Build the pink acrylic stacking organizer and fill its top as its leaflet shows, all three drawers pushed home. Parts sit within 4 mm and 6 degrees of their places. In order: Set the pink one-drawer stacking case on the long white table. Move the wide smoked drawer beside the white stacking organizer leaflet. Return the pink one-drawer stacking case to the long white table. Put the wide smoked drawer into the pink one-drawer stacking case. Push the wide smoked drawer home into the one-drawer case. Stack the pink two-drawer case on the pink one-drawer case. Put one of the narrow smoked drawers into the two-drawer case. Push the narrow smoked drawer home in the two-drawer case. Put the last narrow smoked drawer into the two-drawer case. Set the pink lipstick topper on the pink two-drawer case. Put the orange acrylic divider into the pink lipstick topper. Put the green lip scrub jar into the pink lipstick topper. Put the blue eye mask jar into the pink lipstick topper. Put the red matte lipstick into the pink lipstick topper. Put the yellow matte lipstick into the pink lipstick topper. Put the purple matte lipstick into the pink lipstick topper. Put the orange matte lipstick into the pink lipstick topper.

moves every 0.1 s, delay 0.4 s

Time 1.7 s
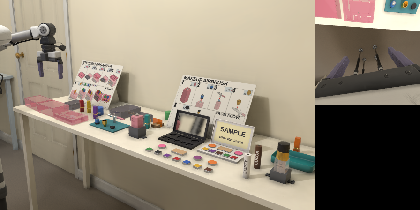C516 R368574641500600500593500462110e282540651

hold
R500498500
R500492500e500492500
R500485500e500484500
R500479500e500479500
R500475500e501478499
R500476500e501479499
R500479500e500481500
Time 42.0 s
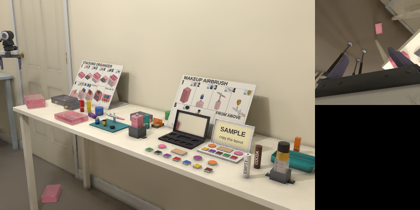C516 R241591805500600499599500515110e152545812

R500520500e500519500
R500523500e500521500
R500524500e500522500
R500523500e500522500
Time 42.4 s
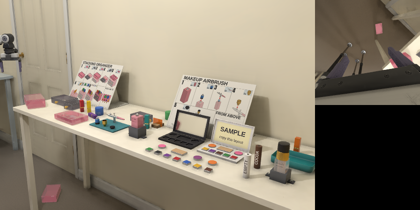C516 R241597805500600499599500515110e152551812

R500521500e500521500
R500519500e500520500
R500519500e500519500
R500518500e500518500
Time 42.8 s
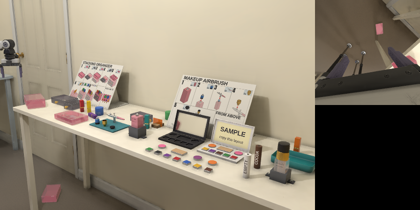C516 R241606806500600499599501515110e152558812

R500517500e500517500
R500517500e500517500
R500517500e500517500
R500517500e500517500
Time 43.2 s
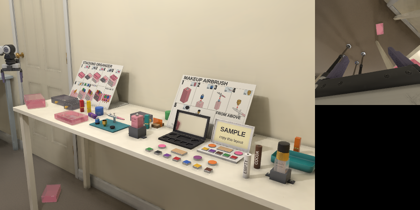C516 R241616806500600499599501515110e152569812

R500516500e500516500
R500515500e500516500
R500515500e500516500
R500517500e500517500
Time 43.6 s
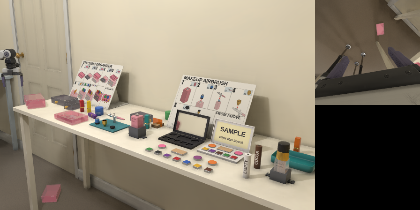C516 R241622806500600499599500515110e151574812

R500517500e500517500
R500516500e500516500
R500516500e500515500
R500516500e500515500
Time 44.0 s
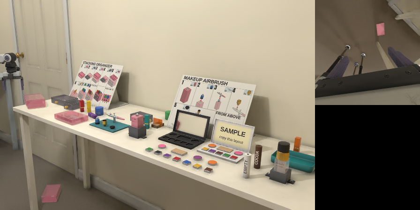C516 R241630806500600499599500515110e151583812

R500514500e500515500
R500514500e500515500
R500515500e500515500
R500516500e500515500
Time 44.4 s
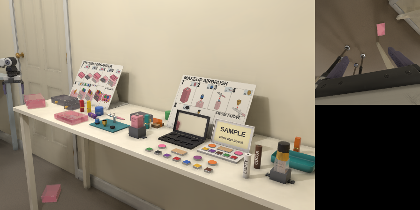C516 R241637806500600499599501515110e151590812

R500516500e500515500
R500514500e499514499
R500517500e500518500
R500519500e500520500
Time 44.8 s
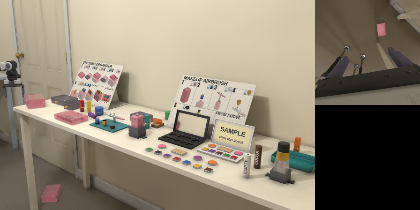C516 R241644806500600499599500515110e151597812

R500521500e500521500
R500521500e500521500
R500521500e500521500
R500521500e500521500
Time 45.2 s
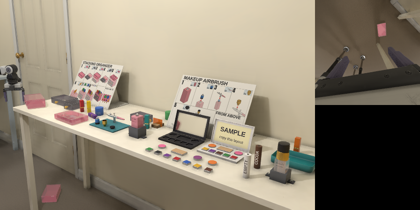C516 R241650806500600499599500515110e151602812

R500521500e500521500
R500521500e500521500
R500520500e500521500
R500521500e500522500
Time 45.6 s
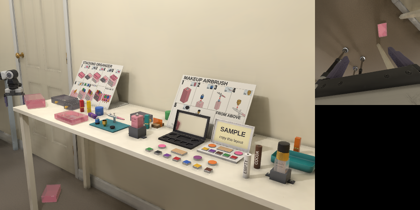C516 R241661806500600499599500515110e151614812

R500523500e500522500
R500523500e500522500
R500521500e500522500
R500521500e500522500
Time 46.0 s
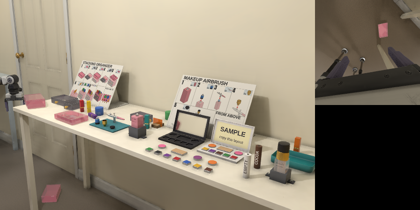C516 R241670806500600499599500515110e151623812

R500522500e500522500
R500521500e500521500
R500518500e500520500
R500515500e500518500
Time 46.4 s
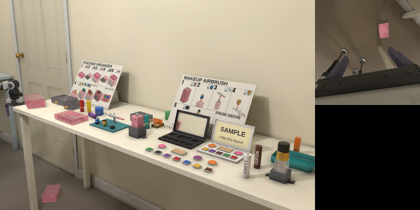C516 R241678806500600499599500515110e151630812

R500512500e500514500
R500509500e500509500
R500506500
hold
